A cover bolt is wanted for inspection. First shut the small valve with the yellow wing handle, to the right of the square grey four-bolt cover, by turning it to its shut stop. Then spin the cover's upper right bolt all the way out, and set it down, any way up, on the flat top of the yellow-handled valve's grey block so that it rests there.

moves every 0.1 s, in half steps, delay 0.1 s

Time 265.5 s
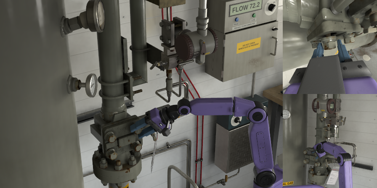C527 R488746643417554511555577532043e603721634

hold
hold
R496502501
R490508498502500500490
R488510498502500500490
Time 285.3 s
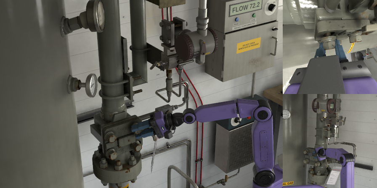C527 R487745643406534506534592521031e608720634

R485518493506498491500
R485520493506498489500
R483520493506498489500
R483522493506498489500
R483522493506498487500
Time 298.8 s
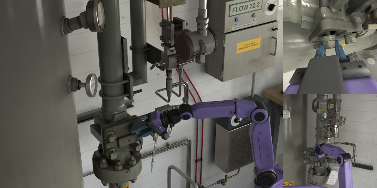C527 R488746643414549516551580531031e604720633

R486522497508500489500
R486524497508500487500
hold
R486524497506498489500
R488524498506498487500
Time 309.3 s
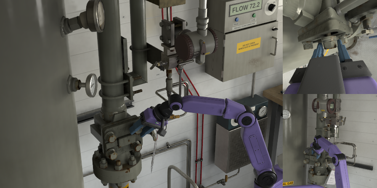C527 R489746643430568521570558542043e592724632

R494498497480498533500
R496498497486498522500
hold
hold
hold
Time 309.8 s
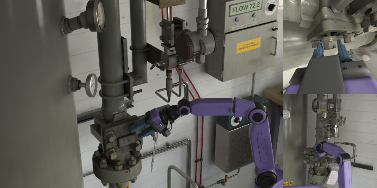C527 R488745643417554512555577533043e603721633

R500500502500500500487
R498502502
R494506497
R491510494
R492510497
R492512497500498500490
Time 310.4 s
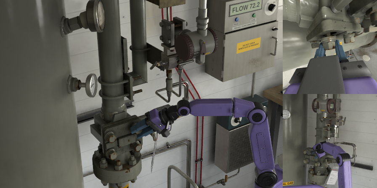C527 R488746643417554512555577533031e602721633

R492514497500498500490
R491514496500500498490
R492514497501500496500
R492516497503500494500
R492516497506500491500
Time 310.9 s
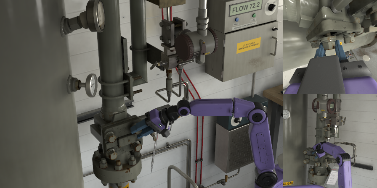C527 R488746643417555512555576533031e602721633

R492518497506498489500
R492518497506498489500
R492518497504500491500
R492518497504500491500
R492520497504498491500
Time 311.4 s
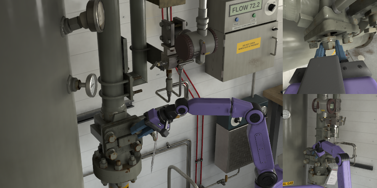C527 R488746643421559515560571536031e600721633

R492520497504498491500
R492520497503500492500
R492520497503500492500
R492522497503498492500
hold
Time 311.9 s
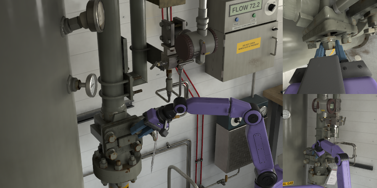C527 R488746643424563516563567538031e598722633

hold
R492522497503500492500
hold
R492524497503498492500
R492524497506498491500
hold
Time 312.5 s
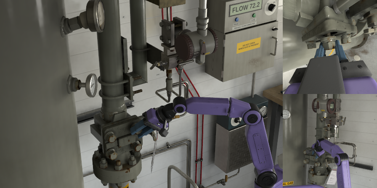C527 R488747643425564517565566539031e597722633

R492526497506500491500
R492526497506500489500
hold
R492526497506500489500
R492526497506500489500
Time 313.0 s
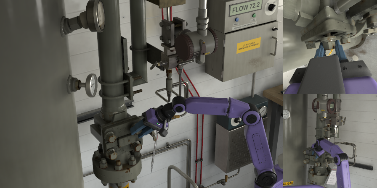C527 R488747643426565518566564539031e597722633

R492526497506500489500
R492526497506500487500
hold
R494528497506498487500
hold
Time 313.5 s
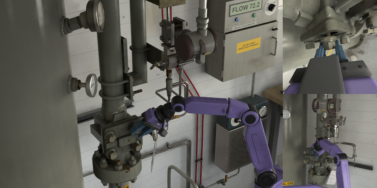C527 R489747643428567519567562540031e596723633

R494528497506500487500
R494528497507500485500
hold
R494528497507500485500
hold
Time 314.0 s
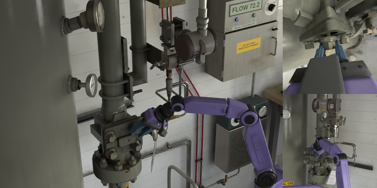C527 R489747643429568520569560541031e595723633

R494528497507498485500
R494528499509498483500
hold
R494528499507500485500
R496528499507500485500
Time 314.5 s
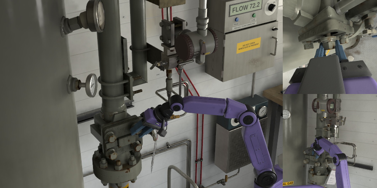C527 R489747643431569521570557542031e594723632

R496528499509500483500
hold
R496530499507500485500
R496530499507500483500
hold
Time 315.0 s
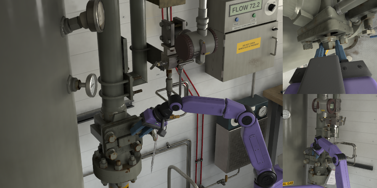C527 R489747643433571522572554543031e592724632

R496530499507500483500
R496530499509500483500
hold
R496530499507500485500
R496530499507500485500
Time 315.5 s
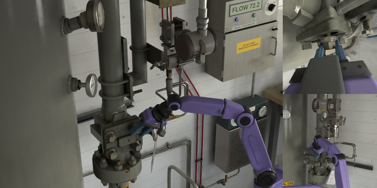C527 R489747644435573524574551544031e590724632

R498530500507500485500
R498530500507500485500
R498530500507500485500
R498530500507500485500
R498530500507500485500
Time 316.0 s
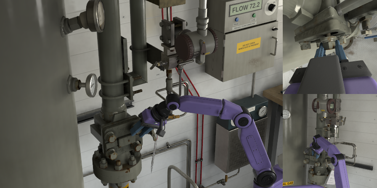C527 R489747644438575525576547545031e588725632

R498530500507500485500
hold
R498528500506500487500
R498528500506500487500
R500526502506500487500
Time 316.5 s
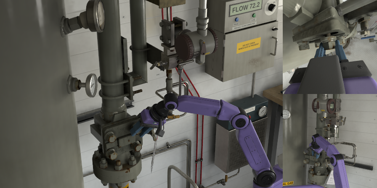C527 R489747644442577527578543547031e586726632

R500524502506500487500
hold
hold
R500520502504500491500
R500518502506500487500
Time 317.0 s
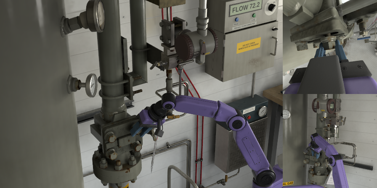C527 R490747644446579530580537548031e583727632

R499516504507500483500
R501514504507500483500
R501512504509500483500
R501512504511500484500
R501514504513500484500
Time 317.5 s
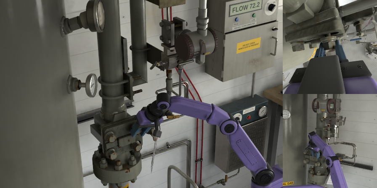C527 R490748644457582536584522550031e574732631

R503514505515502486500
R503514507514502488500
R503514507514502490500
R503514507512502492500
hold
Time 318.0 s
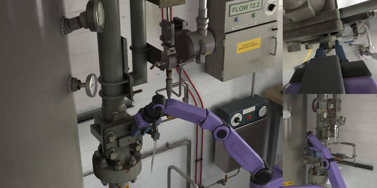C527 R490748644463583543585512551031e568736630

hold
R501508504
R500502502507502497512
R500500502
hold
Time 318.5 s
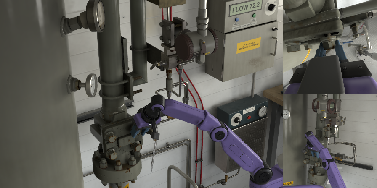C527 R491748644464583544585510551031e566738630

hold
R498500500502500502500
R496498497487498514500
R496494497472498530500
R497494495469498537500
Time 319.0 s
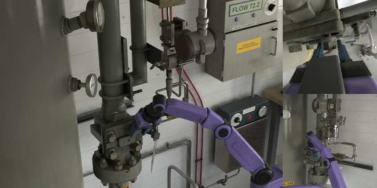C527 R490747644455582536583524550043e575732631

R497496495472498542500
R497496495474500542500
R497496495474500542500
R494496497474498542500
R494496497474498542500
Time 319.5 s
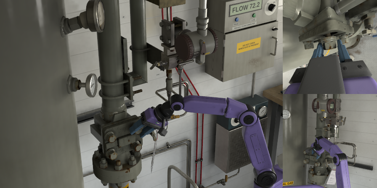C527 R489746643425564516564566539043e598722633

R496496499474500542500
R496494497476500540500
R496496497479500535500
R496496501485500528500
R498498502491500515500
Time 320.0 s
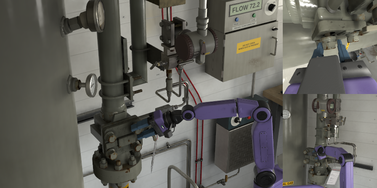C527 R488745643408538506539589523043e607720634

hold
hold
hold
R500500500500500500487
hold
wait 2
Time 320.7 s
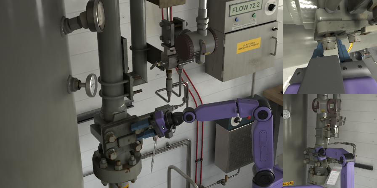C527 R488745643406535505535591521033e608720635

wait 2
R498502502
R492504499500500502500
R489506496499500504490
R487508496500500502469
R487512496500500498500
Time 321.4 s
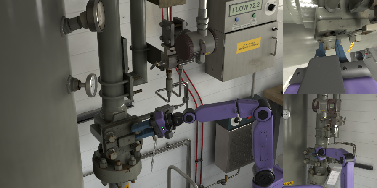C527 R488745642406533505533592521031e608720635

hold
R487514496501498496500
R485514495503498492500
R485516495504500491500
R485518493503498492500
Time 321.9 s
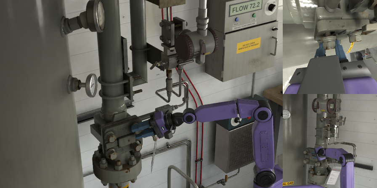C527 R487745642406534506535591521031e608720634

R485518493506498491500
R483520493506498489500
R483520493506498489500
R483520493506498487500
R483522493506498487500
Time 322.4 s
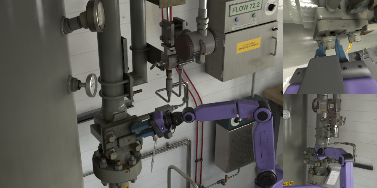C527 R488745642407537506537590523031e607720633

R483522493506498487500
R485522493506498487500
R485522493506498487500
R485522493506498487500
R485522493506498487500
